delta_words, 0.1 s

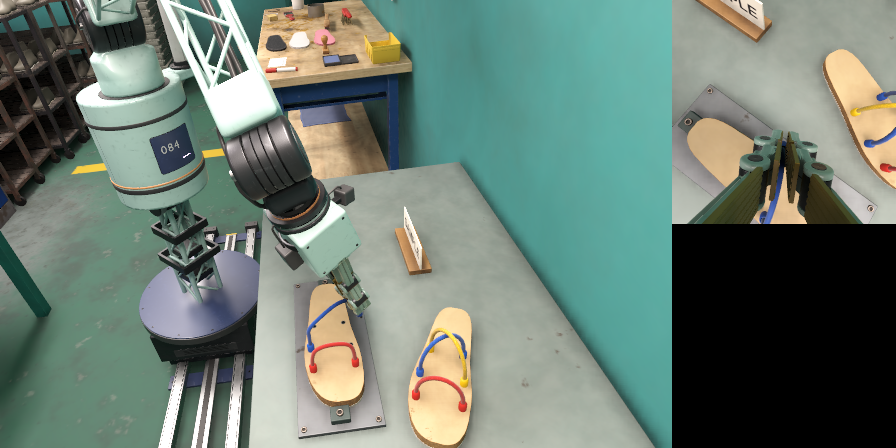R -16 579 568, 27 95 17, 56 -1 -83, 5. Base. Camera 1465, -5 59 81, 100 9 0

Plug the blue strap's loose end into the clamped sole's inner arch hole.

R left 15 away 13 tipnear 5 ccw 6 tipleft 7 close 5 B500500500
